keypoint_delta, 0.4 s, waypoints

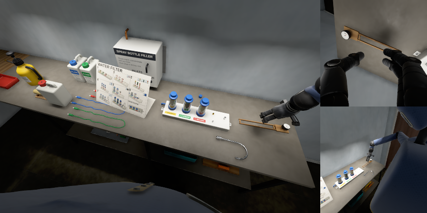R 652 688 439, 20 94 26, -98 21 -4, 51, tips 0 -38 177, 15 36 178, -15 37 178. Base. Camera 832, 0 79 61, 100 1 0

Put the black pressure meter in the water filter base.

R673541525462528448451499433t500500500i500500500m500500500 B500500500
